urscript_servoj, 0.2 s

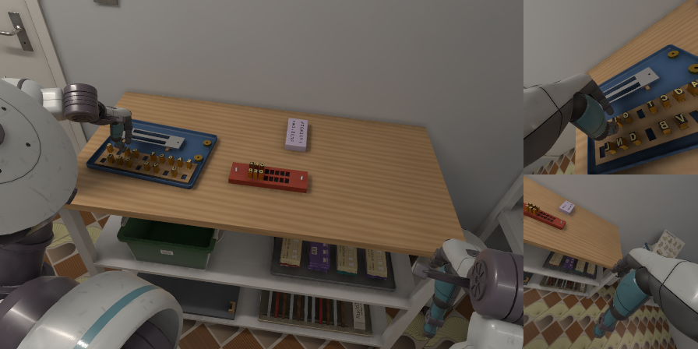R joints 15 65 64 123 81 -100 10, 469 -596 237, 0 0 -100, 100 0 0, 119, tips 21 -13 152, 30 130 154, 6 130 155. L joints 114 73 -81 126 51 -79 75, 677 343 61, 0 0 -100, -95 -31 0, 8, tips 22 -38 153, 23 -78 155, 9 -54 93. Torso joints 303. Base. Camera 20 -418 831, 67 27 -69, 43 -90 6
servoj([0.2561, 1.1316, 1.1085, 2.1453, 1.4086, -1.7473, 0.1760]) # right
rq_move(0) # right
set_thumb([0.021, -0.013, 0.152]) # right
set_index([0.030, 0.130, 0.154]) # right
set_middle([0.006, 0.130, 0.155]) # right
servoj([1.9922, 1.2743, -1.4195, 2.2049, 0.8869, -1.3794, 1.3040]) # left
rq_move(238) # left
set_thumb([0.022, -0.038, 0.153]) # left
set_index([0.023, -0.078, 0.155]) # left
set_middle([0.009, -0.054, 0.093]) # left
set_torso([0.303])
set_base([0.000, 0.000, 0.0000])

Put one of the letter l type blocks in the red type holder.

servoj([1.9727, 1.2748, -1.4258, 2.2056, 0.8662, -1.3664, 1.3145]) # left
rq_move(227) # left
set_thumb([0.021, -0.034, 0.153]) # left
set_index([0.023, -0.082, 0.155]) # left
set_middle([0.009, -0.054, 0.092]) # left
set_base([0.000, 0.000, -0.0002])
